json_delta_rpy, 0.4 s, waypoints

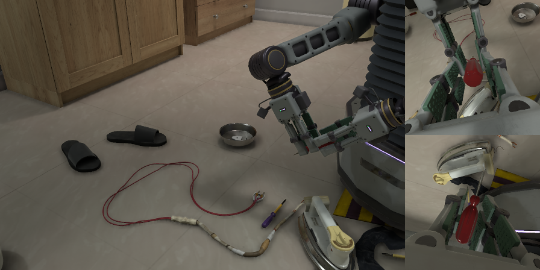R 459 -103 266, -27 47 -84, -86 -50 0, 28. L 438 -64 289, 38 -66 -64, -86 -50 0, 41. Camera 1084 489 756, -41 -77 -49, -88 48 -2

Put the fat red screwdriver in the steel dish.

{"right": {"position": {"x": 1.5, "y": -2.2, "z": -1.1}, "grip": 0.00}, "left": {"position": {"x": -1.4, "y": 1.1, "z": 1.9}, "grip": 0.46}}
